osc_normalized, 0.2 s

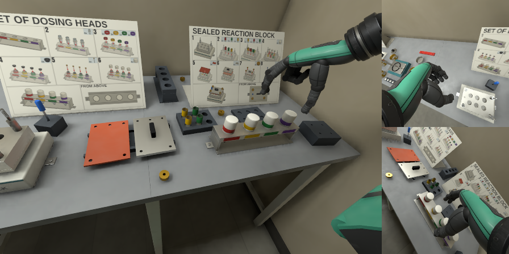R 378 -398 208, 1 0 -100, 95 30 1, 83, tips 15 -2 124, 24 96 125, 7 96 126, -10 40 66, -21 39 60. L 616 380 335, -5 -36 -93, -84 -48 23, 44, tips 15 -17 124, 21 -76 125, 4 -76 125, -12 -76 122, -28 -78 110. Base. Head -26 30. Camera 182 -40 391, 64 -38 -67, -43 -90 10

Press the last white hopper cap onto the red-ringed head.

done
